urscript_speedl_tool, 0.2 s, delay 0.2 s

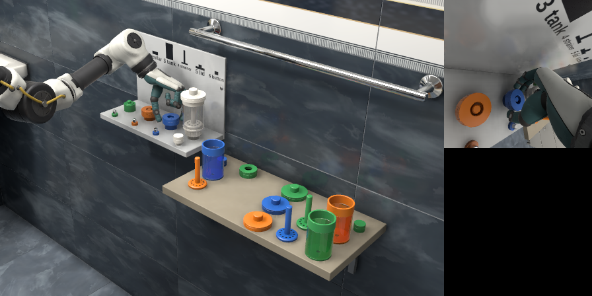R -129 668 1465, 4 97 -25, 99 0 17, 48, tips 14 15 124, 24 78 125, 6 79 125, -10 40 61, -21 40 55. Base. Camera 760, 1 46 89, 100 -2 0

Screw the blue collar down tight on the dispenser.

speedl(in_tool([-0.004, -0.007, 0.002, -0.51, -0.01, -1.97]), a=5)
rq_move(117)
set_thumb([0.000, 0.000, 0.000])
set_index([0.000, 0.000, 0.000])
set_middle([0.000, 0.000, 0.000])
set_ring([0.000, -0.004, 0.006])
set_little([-0.002, 0.000, 0.008])
set_base([0.000, 0.000, 0.00])
